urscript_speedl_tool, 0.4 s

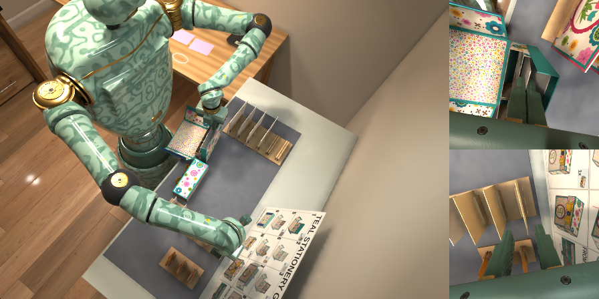R 50 915 126, -2 100 2, 83 3 -55, 28. L 17 945 588, 7 100 -3, 92 -7 -39, 0. Base. Camera 1875, 6 89 46, 100 -7 0

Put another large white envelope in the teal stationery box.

speedl(in_tool([0.000, 0.000, 0.000, 0.00, 0.00, 0.00]), a=5) # right
rq_move(190) # right
speedl(in_tool([-0.001, -0.006, -0.015, 0.00, 0.00, 0.00]), a=5) # left
rq_move(220) # left
set_base([0.000, 0.000, 0.000])
